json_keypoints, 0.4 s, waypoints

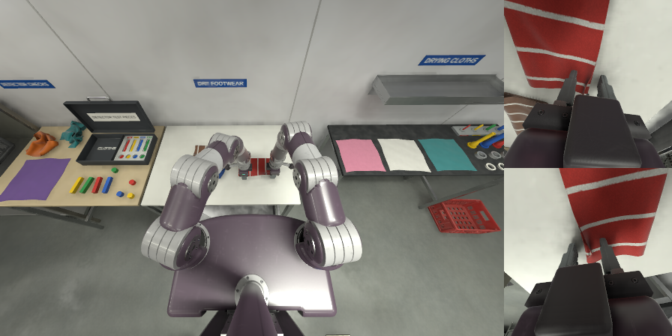R 491 -125 878, 9 1 -100, 100 1 9, 44. L 484 45 876, 8 1 -100, -100 0 -8, 41. Base. Head 0 60. Camera 11 -1 1778, 50 0 -87, 0 -100 0
{"right": {"points": [479.6, -126.3, 997.1, 459.0, -125.7, 874.6, 522.5, -125.2, 880.6]}, "left": {"points": [475.0, 44.4, 995.2, 453.8, 45.2, 873.2, 514.8, 45.3, 877.9]}, "base": [0.0, 0.0, 0.000], "head": [-0.001, 1.048]}

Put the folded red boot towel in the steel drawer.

{"right": {"points": [481.6, -125.9, 994.6, 469.5, -125.2, 872.6, 519.9, -124.7, 878.1]}, "left": {"points": [476.3, 44.2, 994.0, 462.7, 45.2, 872.1, 513.5, 45.2, 877.1]}, "base": [0.2, 0.0, 0.000]}
